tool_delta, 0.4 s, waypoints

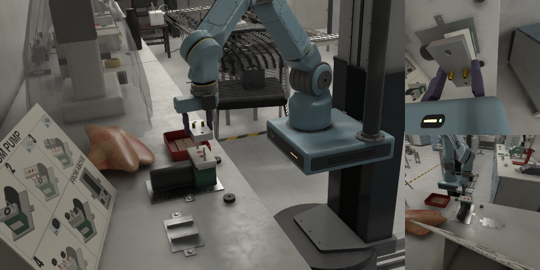R -19 417 1019, 1 100 1, 97 -1 24, 47. Camera 570, -3 40 92, 100 8 0

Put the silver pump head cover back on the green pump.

R487499506500500500491
